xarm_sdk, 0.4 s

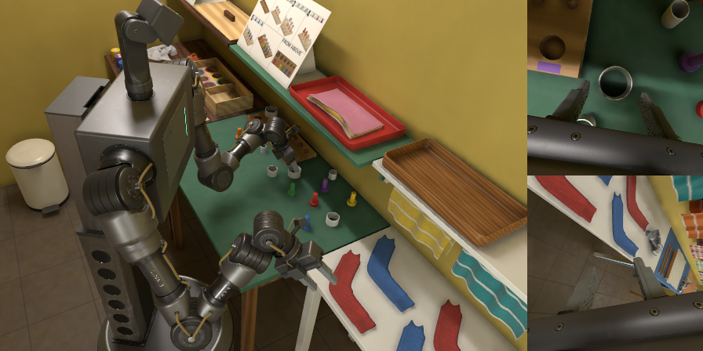R 549 -251 270, 69 -6 -72, 72 -6 69, 50. L 442 450 64, 36 23 -91, 53 -85 0, 68. Base. Camera 435 -893 1155, -6 75 -66, 99 12 5
right.set_servo_cartesian([548.6, -251.2, 270.3, 136.1, 0.0, 84.8])
right.set_gripper_position(389)
left.set_servo_cartesian([442.2, 450.3, 63.8, -179.9, -25.1, 32.1])
left.set_gripper_position(528)
base.move(0.0, 0.0, 0.0)

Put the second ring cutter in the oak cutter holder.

right.set_servo_cartesian([548.6, -250.8, 270.4, 136.1, 0.0, 84.8])
left.set_servo_cartesian([452.9, 457.5, 36.7, -179.8, -25.0, 32.1])
